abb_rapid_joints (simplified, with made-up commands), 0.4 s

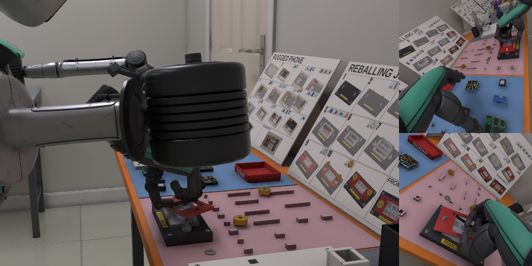R joints 116 23 -98 132 49 -96 109, 436 27 33, 12 1 -99, 99 0 12, 5, tips 17 31 106, 18 59 108, 6 43 74, -10 40 66, -22 39 59. L joints 114 97 -92 111 132 -60 -44, 478 321 89, 0 -30 -96, -63 75 -23, 96, tips 15 12 123, 21 -106 124, 4 -106 125, -13 -107 122, -28 -104 102. Torso joints 99. Base. Camera 276 -734 335, 24 95 -21, 97 -25 0
T_ROB_R: MoveAbsJ [115.9,23.0,-97.9,131.9,49.1,-96.2,109.3], v10, fine, tool0;
T_ROB_R: g_MoveTo 4.6;
T_ROB_R: Set_thumb [17.4,31.3,106.2];
T_ROB_R: Set_index [18.3,58.6,108.2];
T_ROB_R: Set_middle [6.3,43.1,74.2];
T_ROB_R: Set_ring [-9.9,40.1,66.2];
T_ROB_R: Set_little [-21.5,38.9,59.4];
T_ROB_L: MoveAbsJ [114.4,96.9,-91.6,110.7,132.0,-60.4,-44.0], v10, fine, tool0;
T_ROB_L: g_MoveTo 96.0;
T_ROB_L: Set_thumb [15.1,12.0,123.1];
T_ROB_L: Set_index [21.1,-105.7,124.2];
T_ROB_L: Set_middle [4.0,-106.2,125.3];
T_ROB_L: Set_ring [-12.5,-106.9,121.6];
T_ROB_L: Set_little [-28.1,-104.4,102.2];
Set_torso [99.0];
Set_base [0.0,0.0,0.0];

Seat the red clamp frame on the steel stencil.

T_ROB_R: MoveAbsJ [116.6,23.3,-96.3,132.0,50.9,-96.8,108.4], v30, fine, tool0;
T_ROB_R: g_MoveTo 30.3;
T_ROB_R: Set_thumb [14.3,13.7,108.3];
T_ROB_R: Set_index [15.1,80.4,109.7];
T_ROB_R: Set_middle [6.3,43.2,74.5];
T_ROB_R: Set_ring [-9.9,40.1,66.3];
T_ROB_R: Set_little [-20.6,39.5,59.2];
Set_base [0.1,0.0,0.0];
